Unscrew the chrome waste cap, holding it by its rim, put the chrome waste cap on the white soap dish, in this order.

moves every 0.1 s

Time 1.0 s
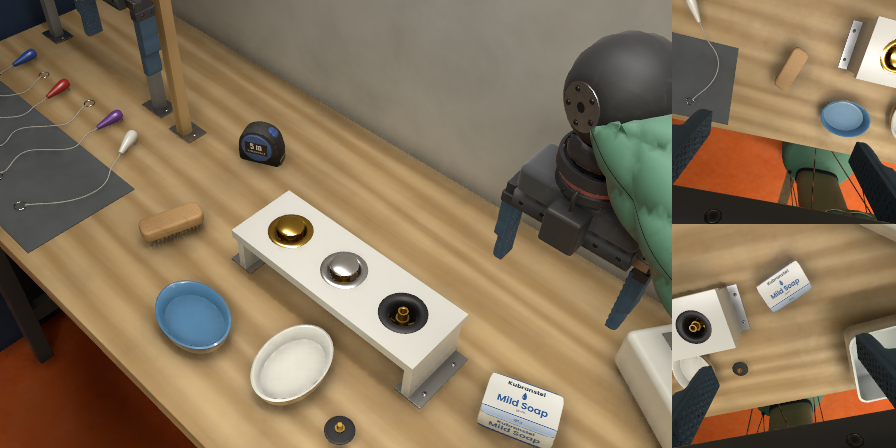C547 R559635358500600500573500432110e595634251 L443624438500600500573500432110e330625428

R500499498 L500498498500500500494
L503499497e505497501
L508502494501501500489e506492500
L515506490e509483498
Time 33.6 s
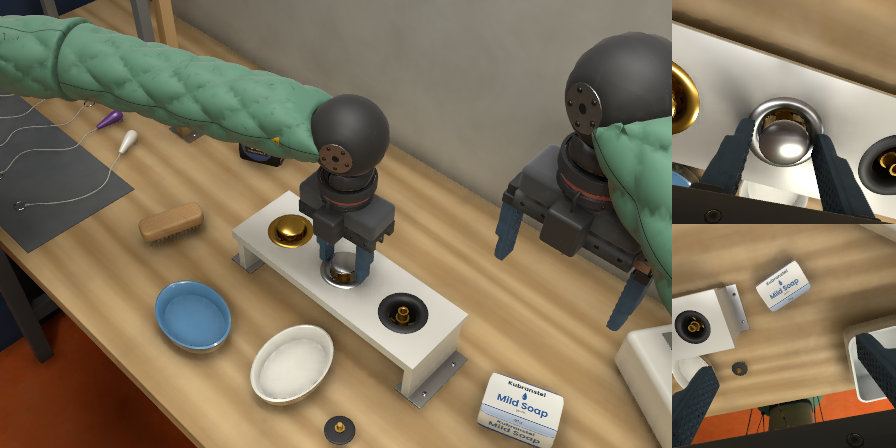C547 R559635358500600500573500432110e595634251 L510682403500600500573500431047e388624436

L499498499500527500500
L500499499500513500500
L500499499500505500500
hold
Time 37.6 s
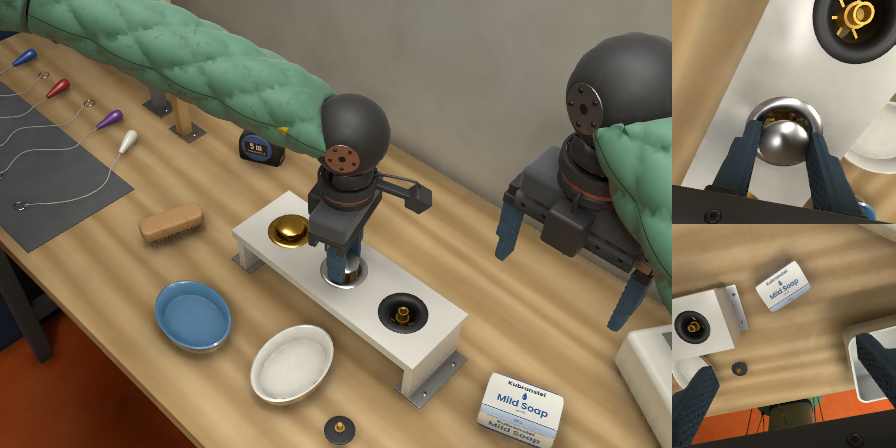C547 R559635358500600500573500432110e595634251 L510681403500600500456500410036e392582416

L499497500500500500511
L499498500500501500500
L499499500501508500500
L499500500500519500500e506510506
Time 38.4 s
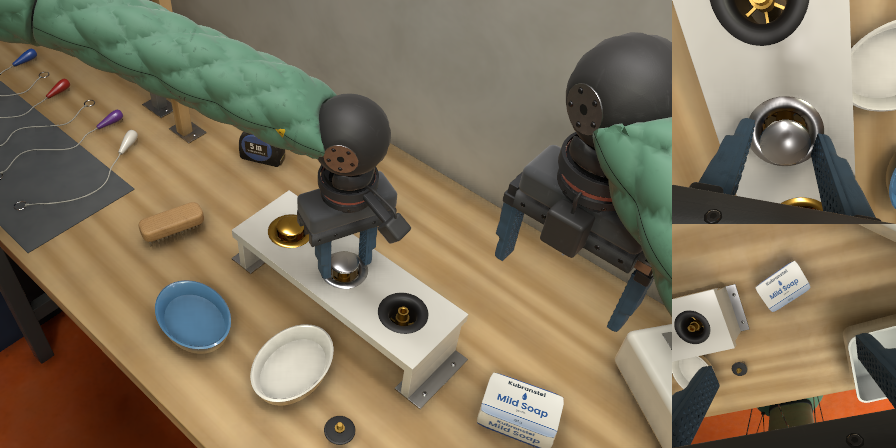C547 R559635358500600500573500432110e595634251 L510681403500600500406500467047e390590421

L498499499500556500500
L499499498500557500500
L499499499500556500500e504523512
L499499500500556500500
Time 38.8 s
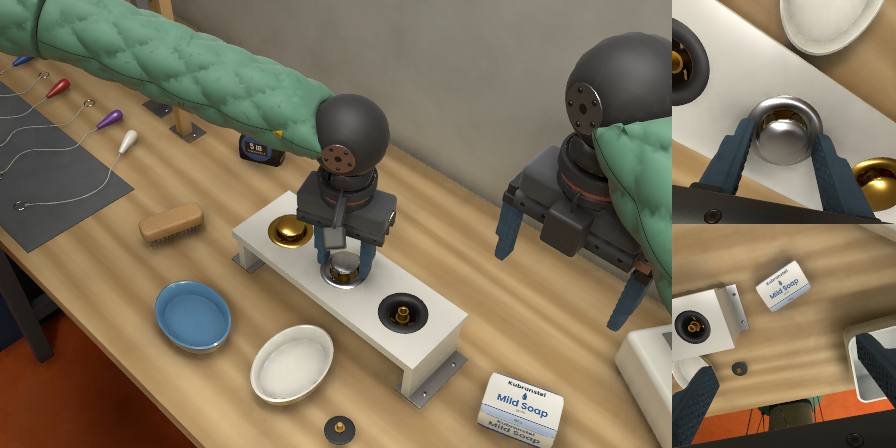C547 R559635358500600500573500432110e595634251 L510681403500600500412500548047e388598426

L499499499500556500500
L499499500500556500500e505521509
L499498500500556500500
L500498499500557500500
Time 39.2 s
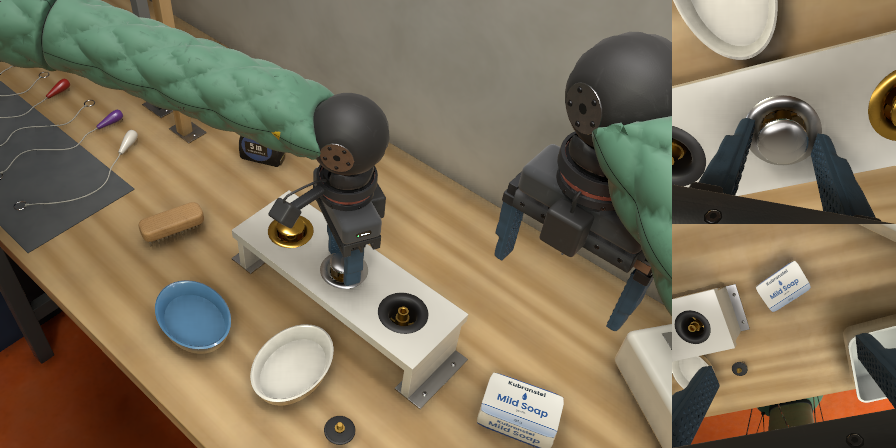C547 R559635358500600500573500432110e595633251 L510681403500600500476500597047e388606430

L500499499500557500500e506520507
L499499499500556500500
L499498499500556500500e505517506
L499499499500557500500
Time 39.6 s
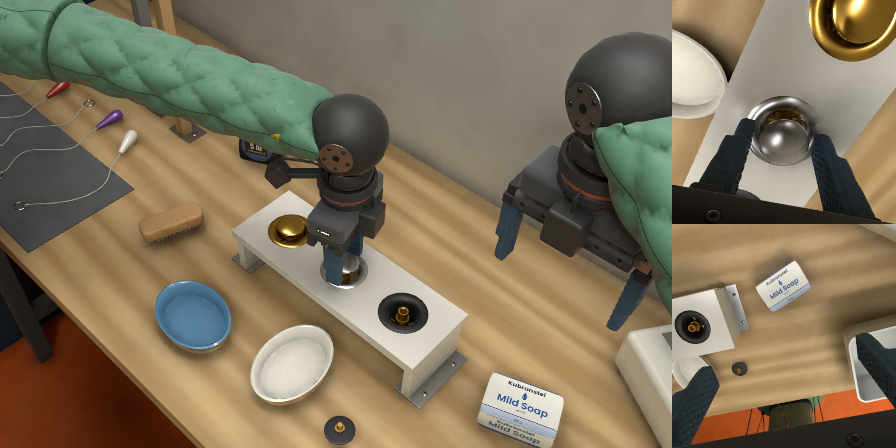C547 R559635358500600500573500432110e595634251 L510681403500600500555500583047e388612432

L499499500500556500500e506516505
L499499500500556500500
L500498499500557500500
L499499499500557501500e507516504
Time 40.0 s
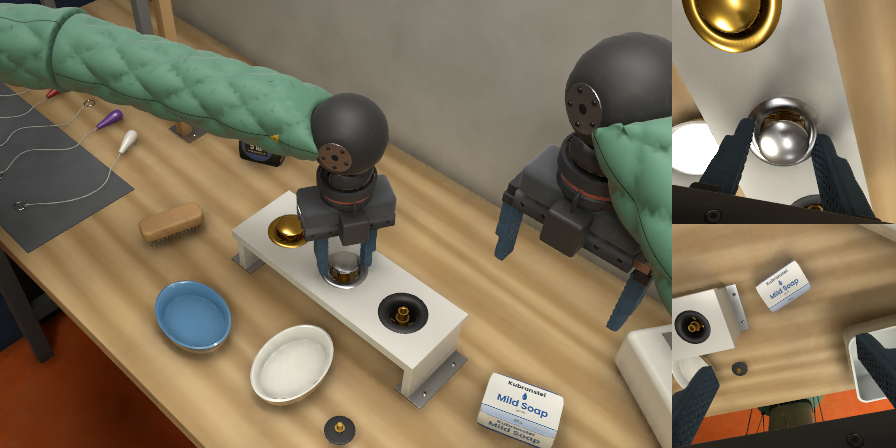C547 R559635358500600500573500432110e595634251 L510681403500600500599500516047e388619434

L499499499500556501500
L499499499500556500500e506513503
L500499499500557500500
L500498499500555500500
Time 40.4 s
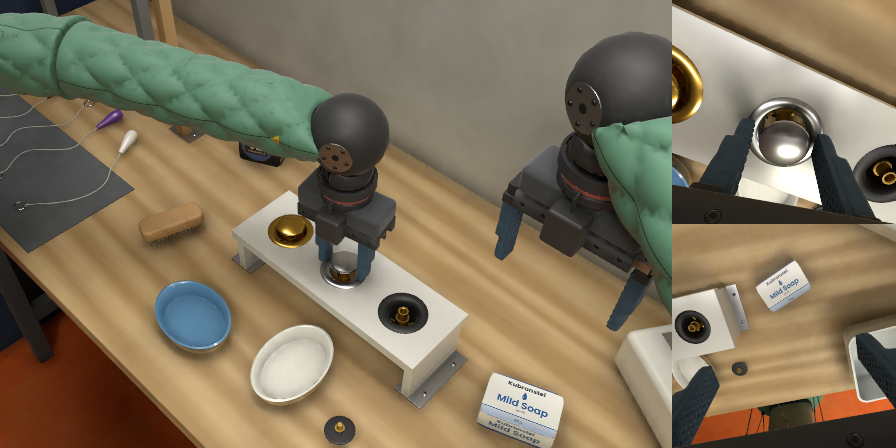C547 R559635358500600500573500432110e595634251 L510681403500600500579500438047e388623436

L499499499500542500500e505513503
L499499499500526500500
L499498499500513500500
hold
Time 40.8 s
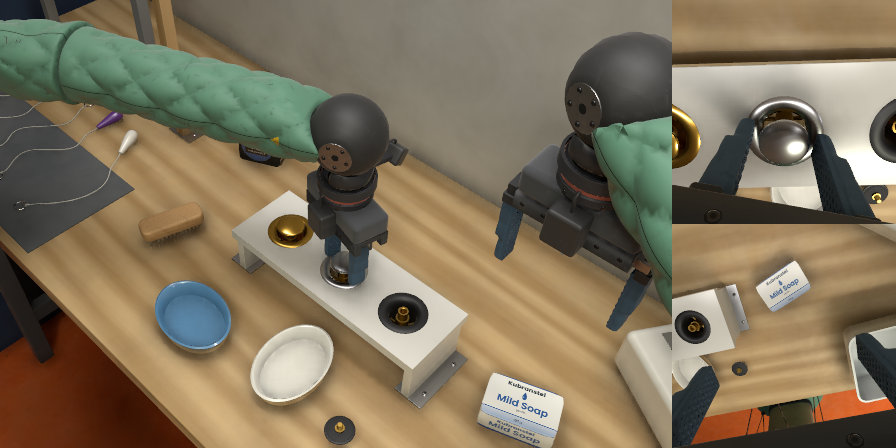C547 R559635358500600500573500432110e595634251 L510681403500600500553500415047e388626436

hold
L499499499500500500484
hold
hold
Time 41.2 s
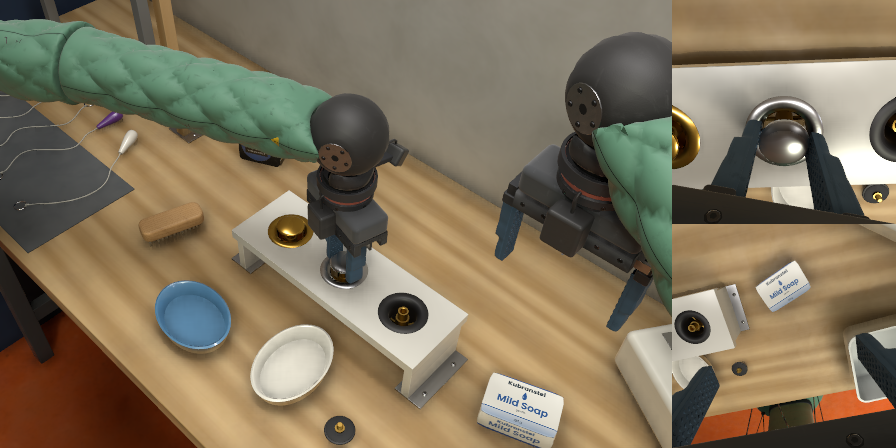C547 R559635358500600500573500432110e595634251 L510681403500600500553500415036e388626436

hold
L499498500500498500500
L499498500500491500494
L499498500500482500500
L499498500500466500500e505494498
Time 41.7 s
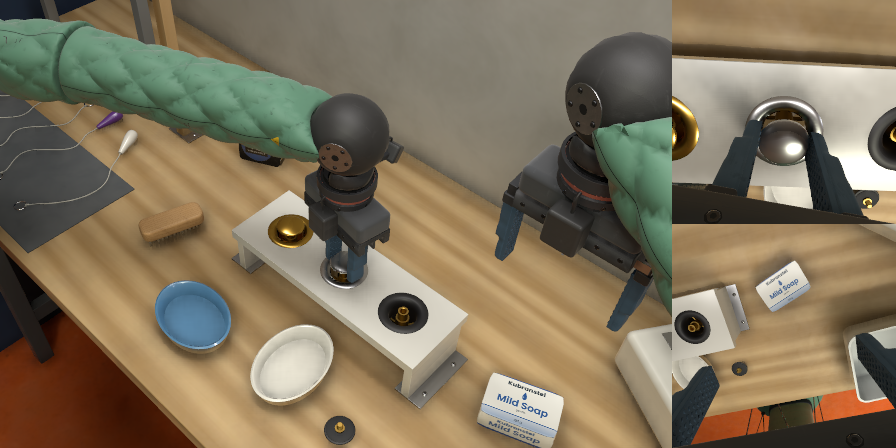C547 R559635358500600500573500432110e595634251 L510681403500600500563500422036e388626436

L499498500500451500500
L499498500501444500500e505491497
L499498500501443500500
L499498500500442500500e504489496
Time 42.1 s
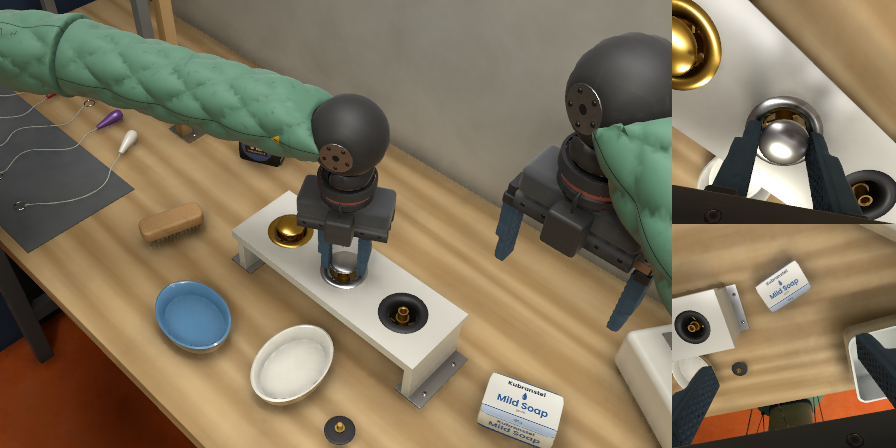C547 R559635358500600500573500432110e595634251 L510681403500600500599500486036e388621435

L499498500500443500500
L499498500501443500500
L499498500501442500500e505489496
L499498500501442500500
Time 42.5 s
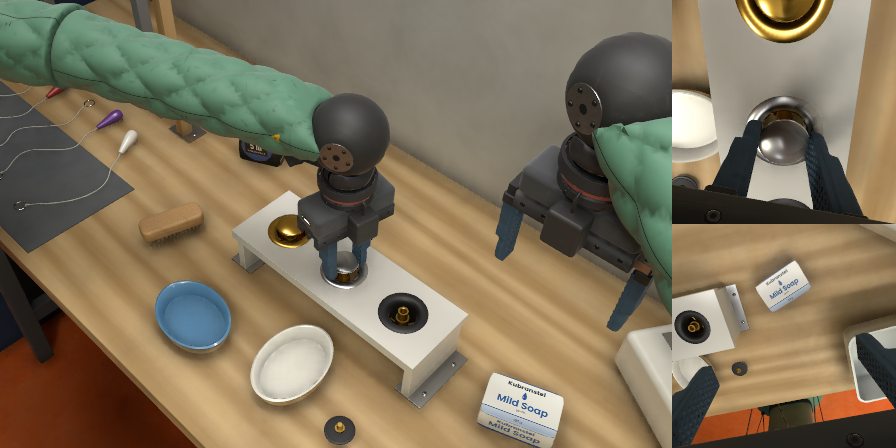C547 R559635358500600500573500432110e595634251 L510681403500600500576500565036e388615433

L499498500501444500500e505487495
L499498500500444500500
L499498500500443500500e506488495
L499498500501443500500
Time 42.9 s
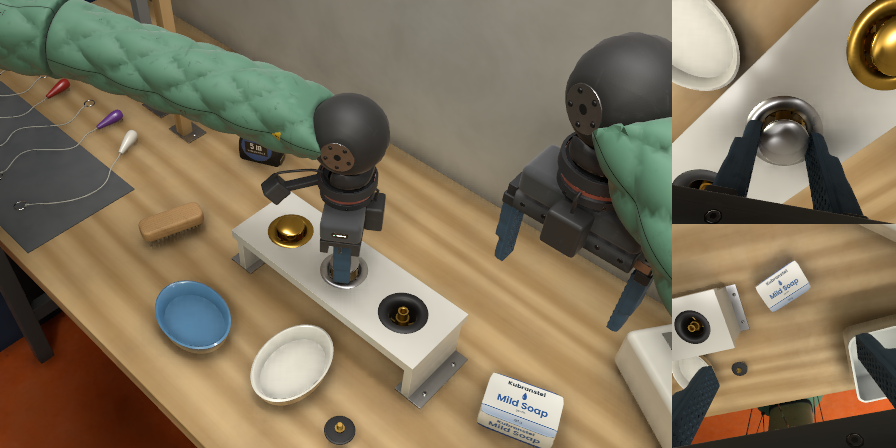C547 R559635358500600500573500432110e595634251 L510681403500600500504500600036e388609431

L499498500501444500500e506486494
L499498500501443500500
L499498500501443500500e507485492
L499498500500443500500
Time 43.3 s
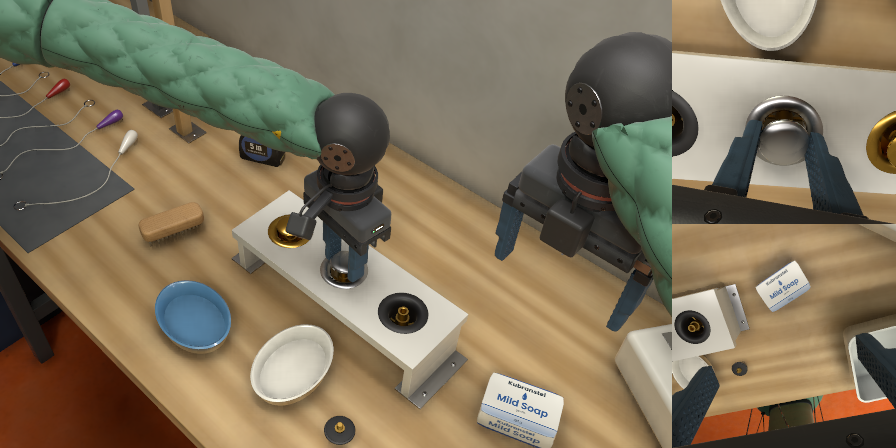C547 R559635358500600500573500432110e595634251 L510681403500600500429500571036e388602428

L499498500501444500500e508484491
L499498500501443500500
L499498500501443500500e509483490
L499498500500443500500
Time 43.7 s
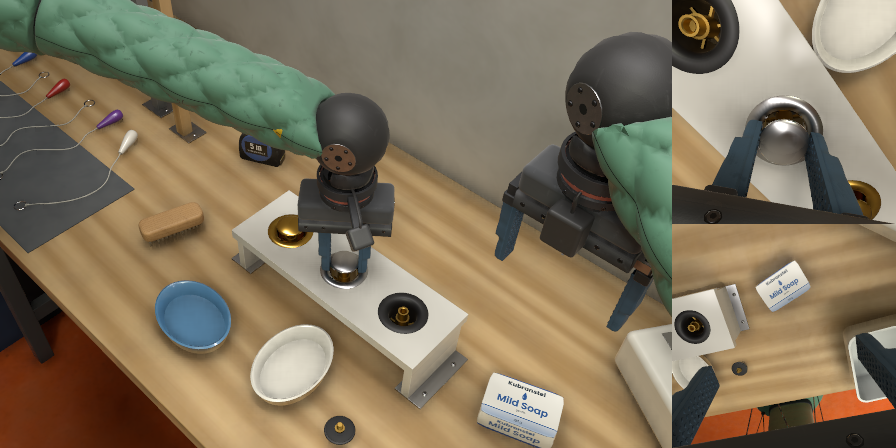C547 R559635358500600500573500432110e595634251 L510681403500600500400500496036e389594424

L499498500500443500500e511481488
L499498500500444500500
L499498500501446500500
L499497500501459500500
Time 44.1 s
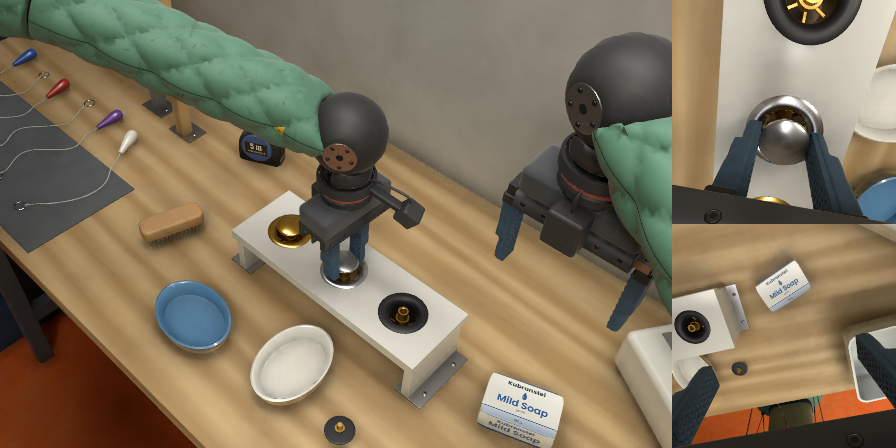C547 R559635358500600500573500432110e595634251 L510681403500600500435500424036e390585418

L499496499500474500500
L499496499500487500500
hold
hold
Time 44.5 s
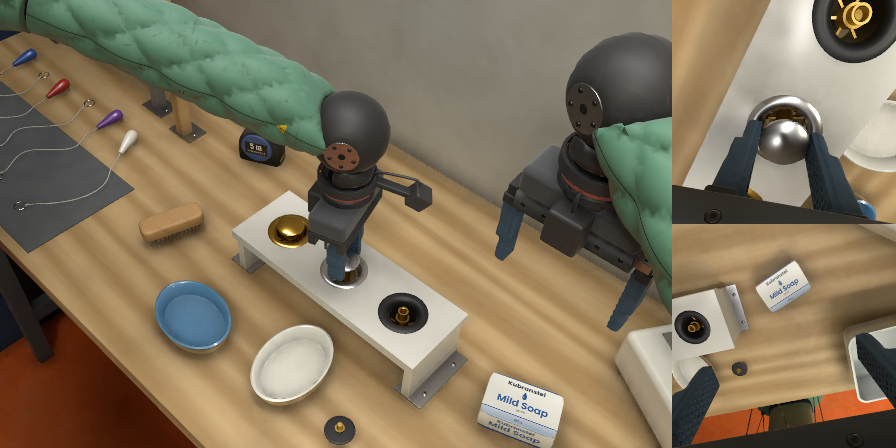C547 R559635358500600500573500432110e595634251 L510680403500600500456500410036e391582416

hold
L499494500500502500500
L499489499500505500500
L497482496500508500500e501499499
